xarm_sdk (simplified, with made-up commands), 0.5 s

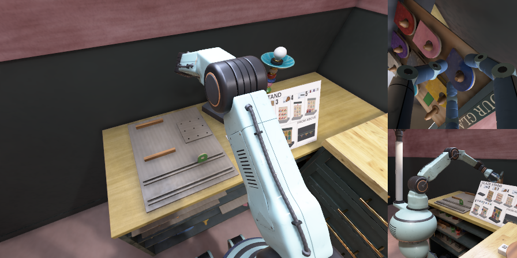R 695 -214 231, 30 -76 -57, 23 -52 82, 37, tips 0 -17 147, 26 13 149, -29 15 149. Base. Camera 45 180 697, 61 -25 -75, -38 -92 0
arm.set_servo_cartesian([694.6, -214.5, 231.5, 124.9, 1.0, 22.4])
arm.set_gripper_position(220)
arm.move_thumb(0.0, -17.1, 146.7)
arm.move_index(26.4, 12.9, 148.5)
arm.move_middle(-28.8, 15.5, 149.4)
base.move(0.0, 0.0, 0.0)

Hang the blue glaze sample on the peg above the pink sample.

arm.set_servo_cartesian([694.9, -213.3, 230.1, 127.1, 1.0, 22.5])
arm.set_gripper_position(230)
arm.move_index(32.3, 16.9, 148.5)
arm.move_middle(-32.8, 18.5, 149.4)
base.move(0.0, -0.2, 0.0)
